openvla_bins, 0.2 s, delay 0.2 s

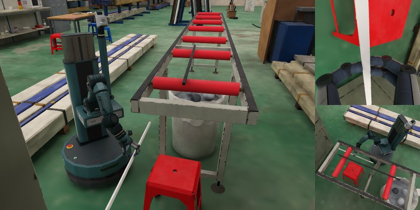R -117 266 1194, 54 82 19, 80 -43 -42, 7, tips 0 -13 107, 10 9 109, -10 9 109. Camera 1320, 0 -89 -45

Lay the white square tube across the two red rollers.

130 94 115 126 132 123 0 128 128 128 128 128 128 128 128 128
